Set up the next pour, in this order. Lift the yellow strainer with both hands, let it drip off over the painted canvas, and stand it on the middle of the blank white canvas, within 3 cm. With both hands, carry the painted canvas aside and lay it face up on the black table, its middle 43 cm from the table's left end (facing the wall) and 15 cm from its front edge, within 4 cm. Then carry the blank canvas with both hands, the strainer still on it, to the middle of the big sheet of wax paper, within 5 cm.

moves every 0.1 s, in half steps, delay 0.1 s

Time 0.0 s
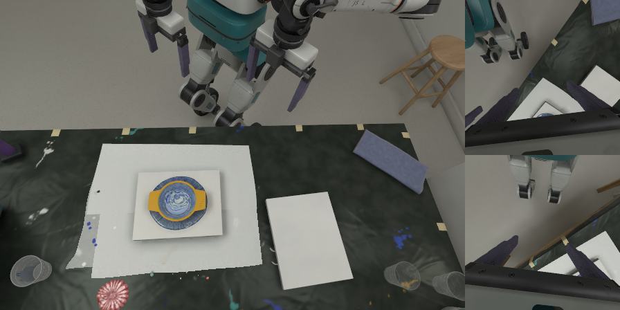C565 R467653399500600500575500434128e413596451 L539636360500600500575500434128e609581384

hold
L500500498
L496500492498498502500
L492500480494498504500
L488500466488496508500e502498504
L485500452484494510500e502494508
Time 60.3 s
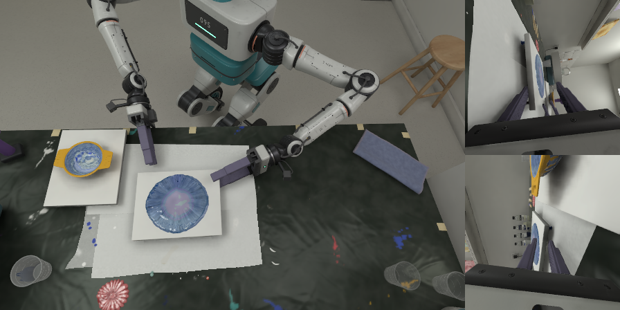C565 R454691330526529408504595531030e409643456 L502687314410512458489401495045e619657388

L500500500500500500460
L500500500500500500475
hold
hold
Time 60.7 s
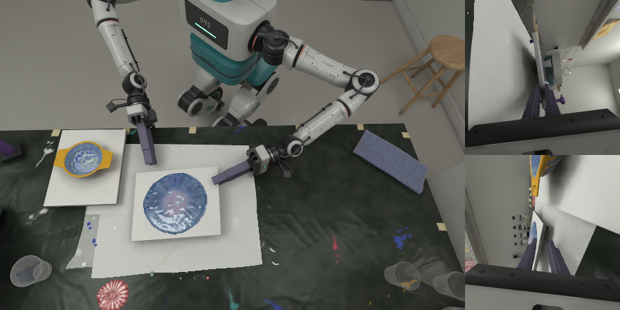C565 R454691330526529408504595531030e409643456 L502687314410513458488401494011e619657388

R500500496
R504502478
R507506462
R507508460
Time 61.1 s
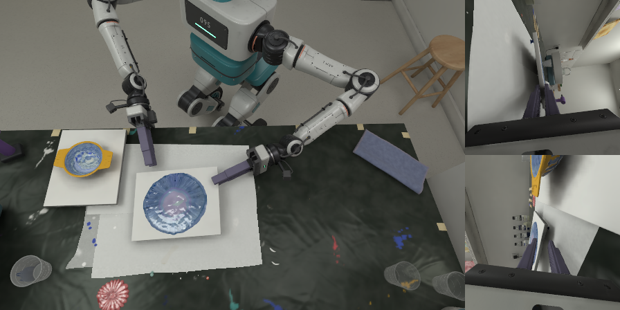C565 R454692326526529408504595531030e412645453 L502687314410513458488401494011e619657388

R504504470
R504500484
hold
R500500500
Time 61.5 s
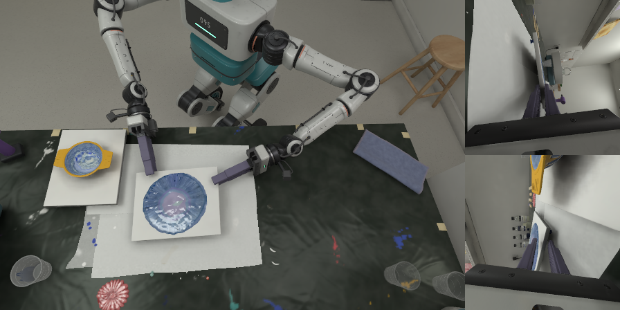C565 R455693321526529408504595531030e414647450 L502687314410513458488401494011e619657388

R498500500500500500479
hold
hold
hold
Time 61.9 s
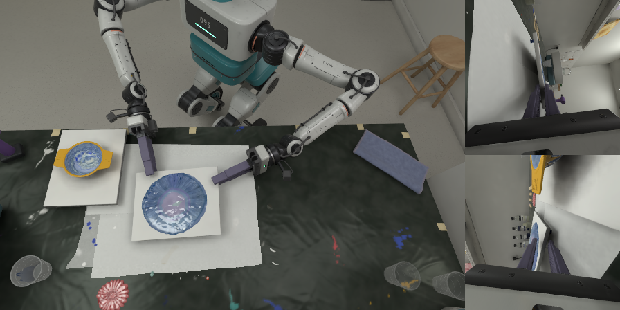C565 R455693321526529408504595531014e414647450 L502687314410513458489401494010e619657388

hold
hold
R500500500498500500495
R502496500496500500500 L502498500498502502500
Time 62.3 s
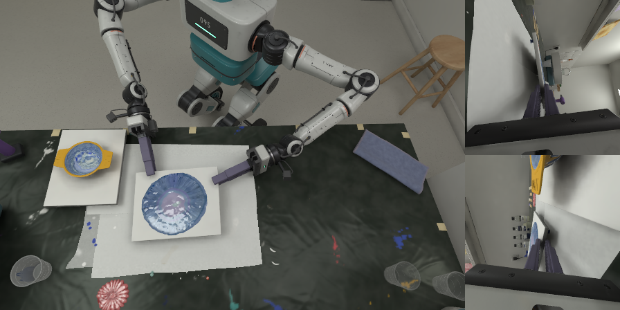C565 R455693321526527407505595529013e414648450 L502687314410513458489401494010e619657388

R502490500494502502500 L502494500498502504500
R502482500488502504500 L504488502496500506500
R504476500484500504490 L504484502494500508500
R504470500478500504500 L506482500494500508500
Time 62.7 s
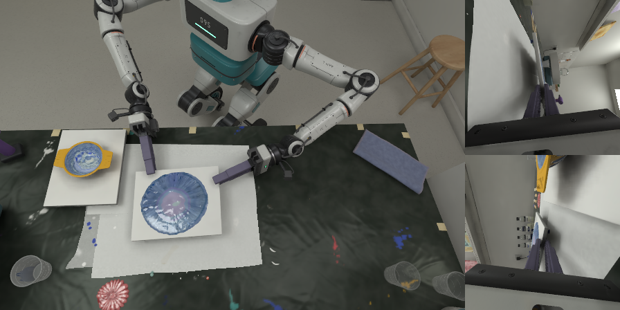C565 R456689321524520405504598521012e412651451 L503685314410509457492400496010e620658389

R506466500476500506500e488538506 L508478500494502510500
R506468502478500506500e492530504 L506480500494502510500
R504472500480500506500 L504482500496500508500
R502480500486500504500 L504486500496500506500
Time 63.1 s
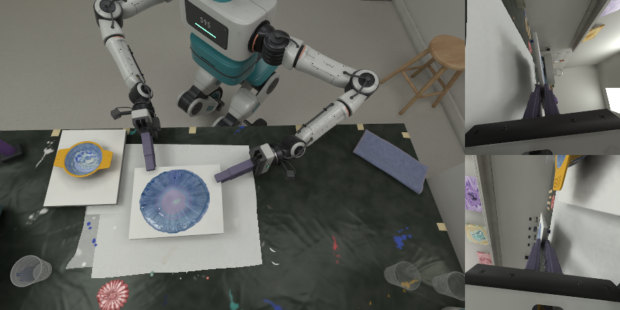C565 R457682321523504403501600505011e410659452 L504681314410502457498400499010e621659390

R502488500490500502500 L502492502496500506500
R502492500 L502496500
hold
hold
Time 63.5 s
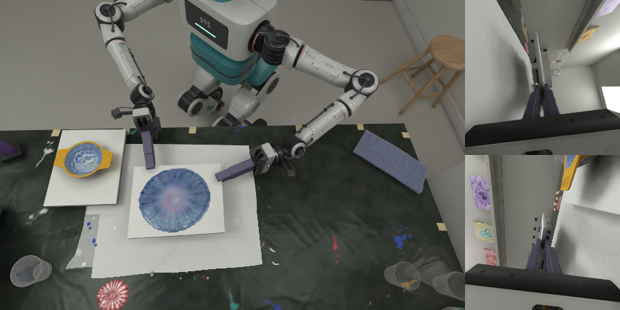C565 R457681321523501403499600501011e410661452 L505681314410500457500400500010e621660390

hold
R510500506498496498500 L510498506
R522500514498492500500 L522498514
R540498527500486500500 L538498525500502502500
R556498537500480500500 L554498533
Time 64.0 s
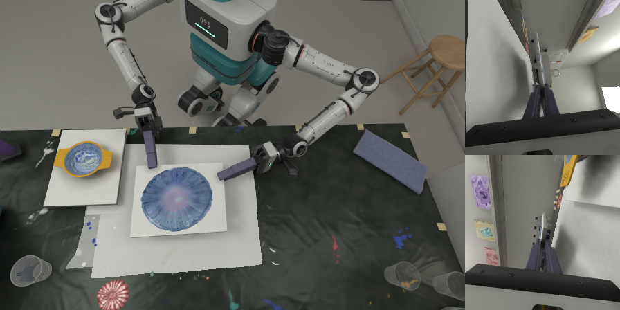C565 R460681323525500403500600500011e409661452 L508681316410500457500400500010e623658395

R571498545500474500500 L567498541
R579500551500470500500e484522518 L577498547
R585498555500468500500 L581498549
R585498557500468500500 L581498549
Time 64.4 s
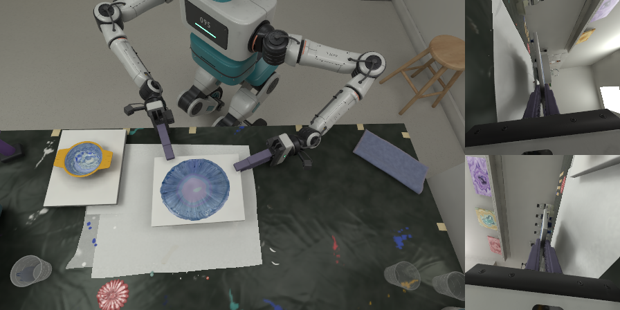C565 R477681333540500408500600500011e408663454 L525681327410500457500400500010e628651410

R587498557500466500500 L581498549
R587498555500466500500 L581498549
R587500553502468500500 L581498545498504500500
R589500551500470500500 L583498541
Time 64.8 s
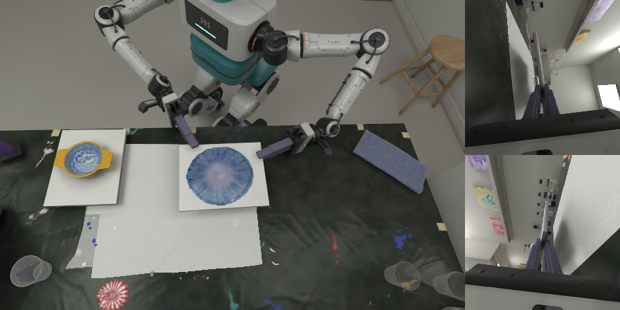C565 R493681342554500416500600500011e408667454 L540681336410500457500400500010e629642425

R591500545500472502500 L586500537
R593500541500472502500 L586500533500504502500
R593500541500474502500e524524482 L588502529
R593502539500474500500e528522480 L586500529
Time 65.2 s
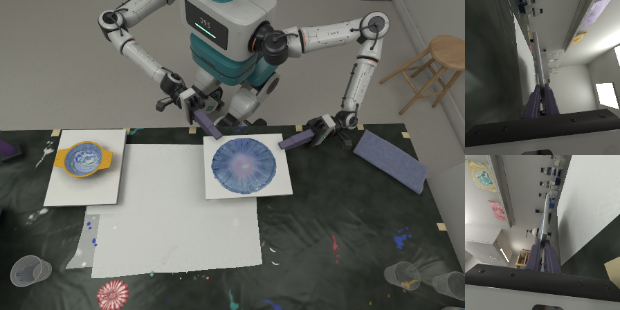C565 R511681350566500424500600500011e413669450 L558681343409500458500400500011e627638433

R593500539500474502500e532526478 L588500529
R593502539502474502500e534540480 L586502527
R595500541500472500500e536542480 L588502527e496486490
R593502541500472500500e540538481 L588500527498504500500e492472472
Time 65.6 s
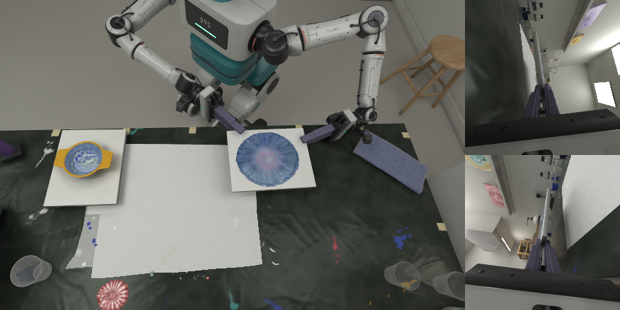C565 R530681356574500433500600500011e421669444 L577681349409500459501400499011e626635436

R593500539500474502500e542546483 L586500527e496486474
R591500541500474502500e542556487 L584500527
R582504537502474500500e540562493 L574500523
R570508533502474498500 L562502519500504496500
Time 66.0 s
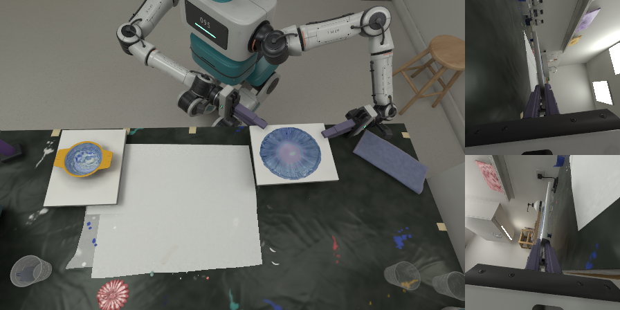C565 R550682362582500443500600500011e431673439 L597682356409500459500400500010e627635433

R552516529504480496500 L542504513502504494500
R534522524506486496500 L526506508502504492500
R520526518508488494500 L512508504504502490500
R512528514508488494500 L502508500504502488500
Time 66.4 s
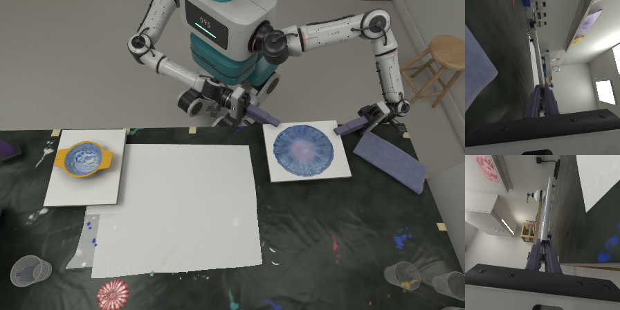C565 R557686365584497447505600503011e436685440 L604683358409506459495400497010e626634432

R508528512506488496500 L496508498502504490500
R508526512506488498500 L498508498502504490500
R508520512506490500500 L498504498
R506514512504490502519 L496502498500502496500
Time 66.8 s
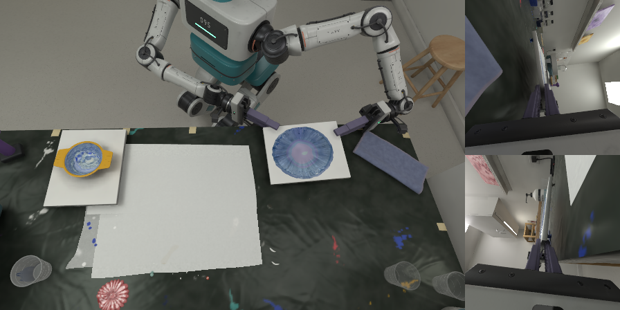C565 R557691365585494447511599507011e439697444 L604685358409514460488401493010e625632431

hold
L498498498498502498500
hold
hold
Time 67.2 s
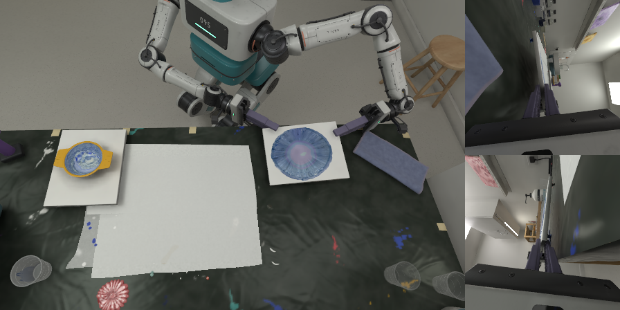C565 R557692366585494448512599508021e439698445 L604686358410516460486401493010e625631431

hold
R500500504
R494500512
R488502522
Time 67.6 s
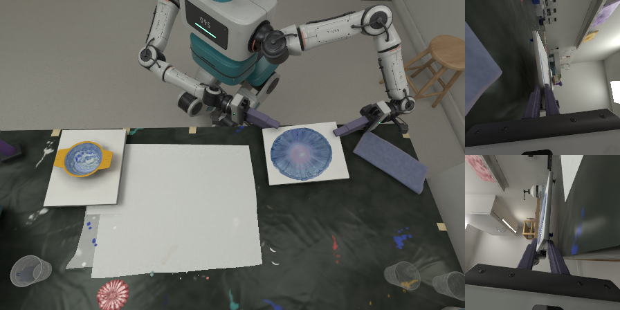C565 R557692367587496451510599509030e438697445 L603686357409516461485401493011e625631431

R480502534
R475502540 L500500500500500502540
R484502528 L500498500500500502540
L500498500498500500540
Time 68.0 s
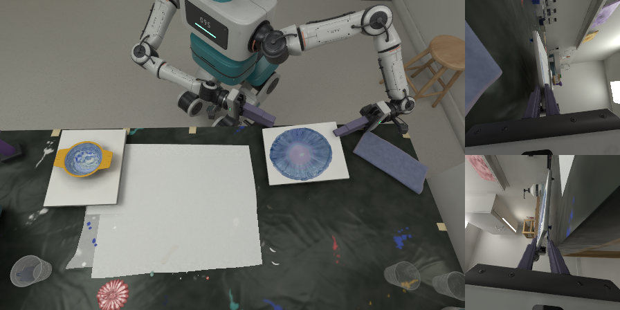C565 R553692374587496451510599509030e430695447 L603686357409516461485401493011e625631431

L500498500498500500540
L498498500500500502540
L500500500500500502540
L500500500500500502540
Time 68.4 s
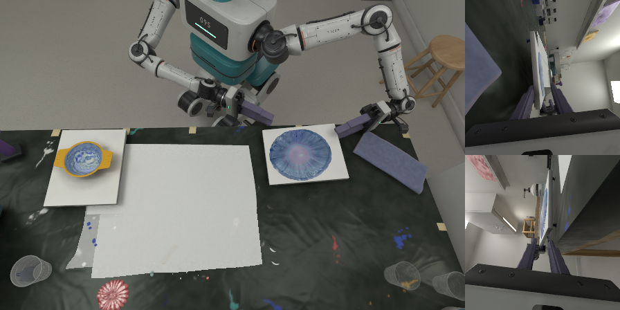C565 R553692374587496451510599509030e430695447 L603685357409516461485401493051e625631431

L500500500500500500540
L500500500500500500540
L500500500500500500532
hold
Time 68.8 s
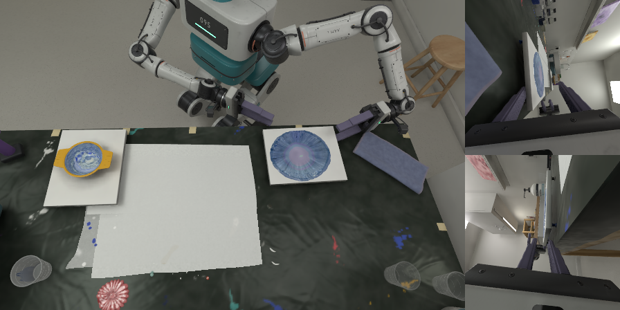C565 R553692374587496451510599509030e430695447 L603685357409516461485401493091e625631431

hold
hold
hold
hold
L508502502
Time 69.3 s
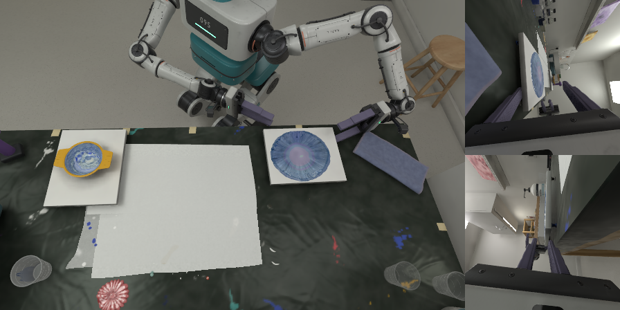C565 R553692374587496451510599509030e430695447 L603685357409516461486401493106e625631431

L516502502
L528502500
L536502500
L532502500
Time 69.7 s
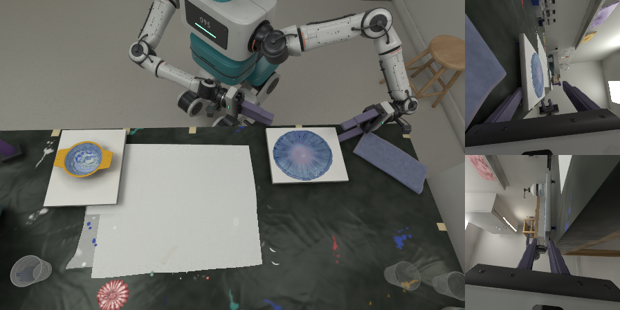C565 R553692374587496451510599509030e430695447 L609685358409515461486401494106e626634429

L522502500
L512502500
hold
hold
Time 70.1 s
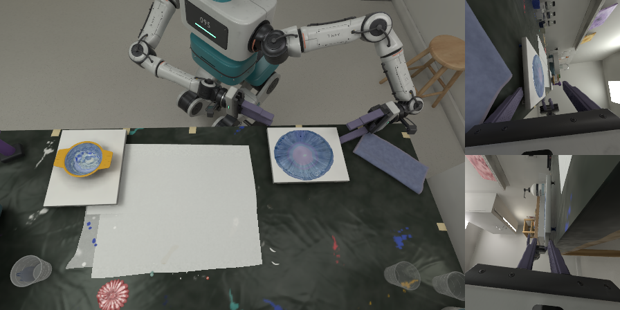C565 R553692374587496451510599509030e430695447 L611685358409515461486401494106e627635429

hold
R500500500 L506502500
L508502500
L512502500
L516502500
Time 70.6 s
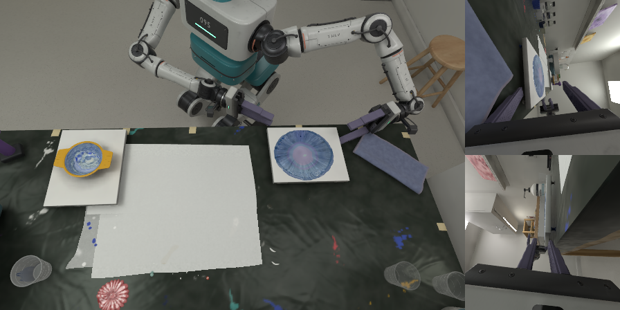C565 R553692374587496451510599509030e430695447 L613685358409515461486401493106e627636428

L514502500
L510502500
L506502500
hold
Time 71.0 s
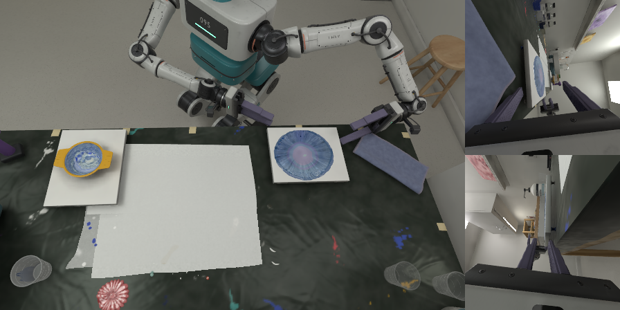C565 R553692374587496451510599509030e430695447 L614685358409515461486401494106e627637427

hold
R498492500 L504492500
R494482500 L504478500500500498497
R488470498 L498462498
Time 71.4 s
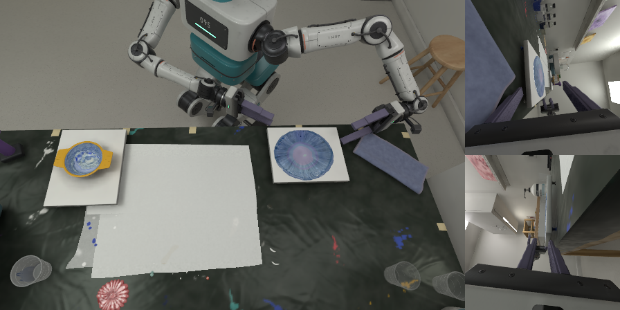C565 R553690374587496451510599509030e429693446 L615683358409516461485401493106e627636428

R482460498 L490452492500498500494
R478450498 L476452482498498502500
R472444498 L458458471498498502496
R460450493500506502500e466422498 L437470461500498500500
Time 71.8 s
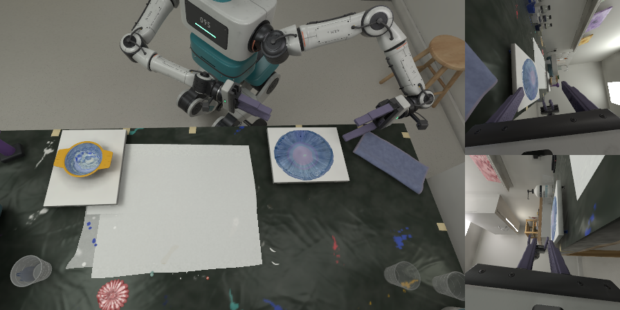C565 R548680374587496451510599509030e424682445 L610673354410515460486401494096e624629429

R444462489502512504500e458406505 L421482453502496496497e476450496
R426476483502518506500e454402517 L415488447504496492500
R410488477504524508500e456400527 L411492445504496492496e484472492
R398496475504528510500e460402533 L411492445504496492500e476466490
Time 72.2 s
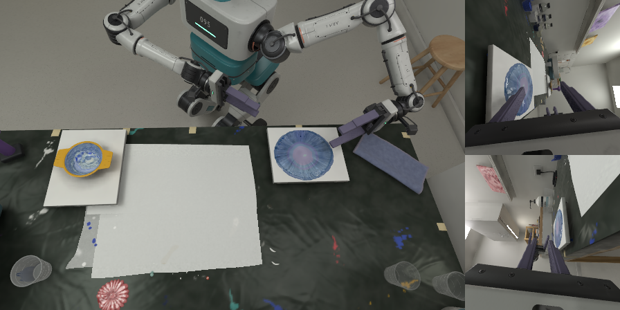C565 R532674370580501440506599510030e414660448 L591670343411520458482402491089e619620428

R392502473504532512500 L411492445504494492496e470460482
R388504470504532512500 L409490445504494492500
R388504472504532512500 L411490445504496492500
R388502472504532512500 L411492443504496492500
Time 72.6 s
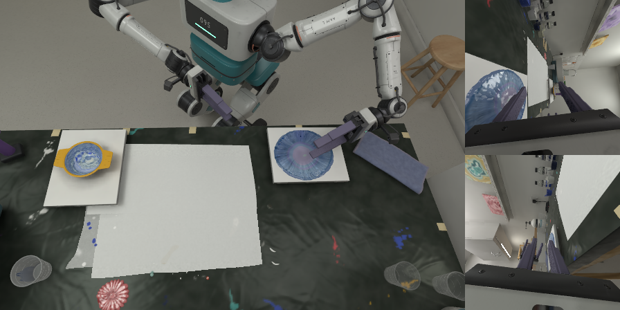C565 R505675364560510421500599512030e408642457 L569668329415528457475404487085e614612423

R388502472504532512500 L411492443502494492500
R388504474504532510500e496442536 L413494443502490494500
R386504480504530510500e496450536 L411496445502486496500e496500478
R390502491502526508500e485468542 L411496443498482502500e514522478
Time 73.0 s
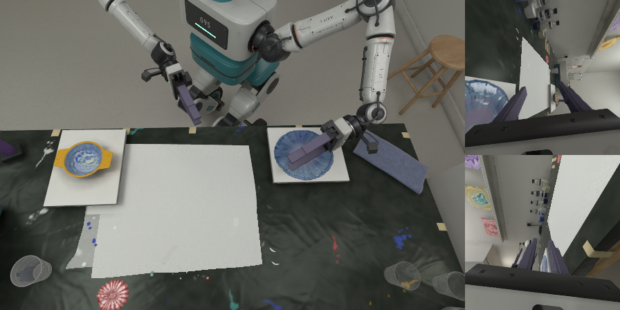C565 R483675359542515411496599515030e406630466 L551667319419533452472406483085e611609417

R392502501500520506500e475486548 L413496443494480510500e528542470
R392504509500514504500 L413498441492480512500
R398504517500510502500 L415498443490478510500
R412504519500508500500 L427498455492482508500
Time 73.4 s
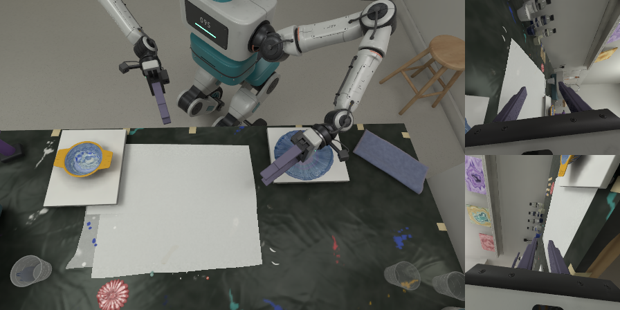C565 R457676362530516406495599515030e398631478 L530667306425524438482403485085e618622408

R430502515 L440498465494486508500
R436502513498504500500 L446500469494488508500
R432502515498506500500e477524548 L438502479494490506500e511630440
R424502517498506498500e477526554 L428502487494492506500e489600436
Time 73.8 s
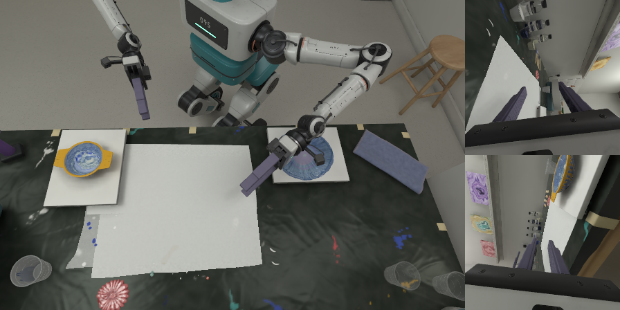C565 R444676365527515405495599515030e392637490 L519668301429518432487402487085e623648396

R416504519498506498500e477536558 L424500493494494506500e475572436
R408504519498506500500e477548564 L414500507492498508500e467550434
R402502521498506500500 L406502523492500508500
R400504519498506498500 L400502531492502506500
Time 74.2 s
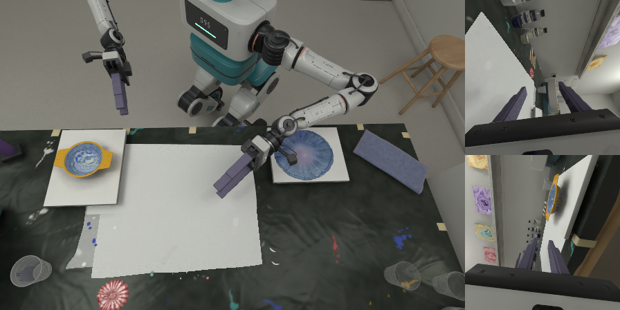C565 R424677369523514404496599514030e387647503 L500668302430511429493401492085e616660382

R406508515498506500500 L400502533494504506500
R414512507 L400504533
R422514501500502500500 L399506537500504500500
R428520495 L401508541
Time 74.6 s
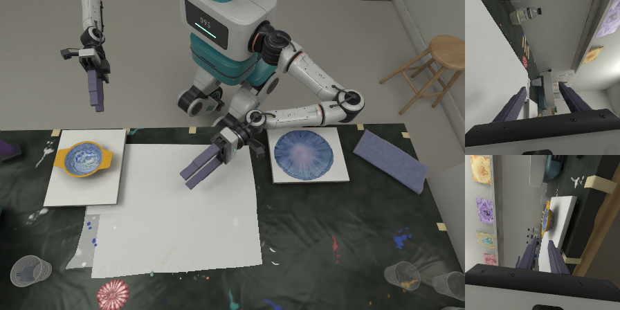C565 R405679371520514403497599514030e386664511 L478669310428507431495400495085e601662367

R438520491 L409508543500504500500e421502447
R446518489 L415510553500504498500
R456514491 L421512563502504498500
R470510494498502500500 L425518573504504496500
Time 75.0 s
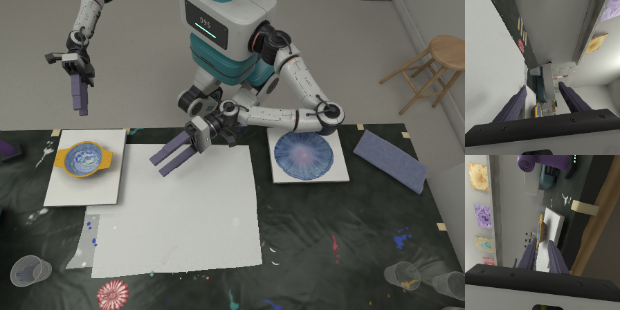C565 R392684369520514403497599513030e387675510 L457671323426509433494400494085e583663357

R482506496 L429520577
R490502498 L433520577502504498500e410506477
L437522573502504496500
L441526559502502496500
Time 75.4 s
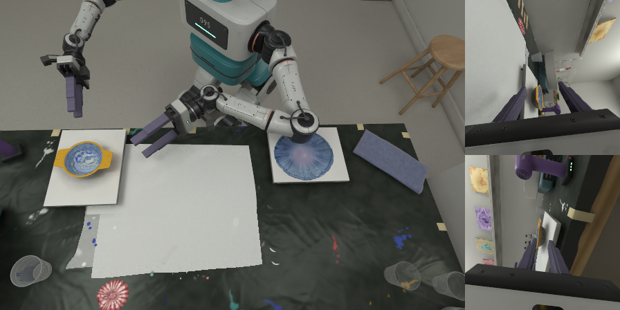C565 R390684369519513403497599513030e387677509 L444675338425511435491401493085e564665351

L447532545
L462534527502502500500
L474532514
L482526504
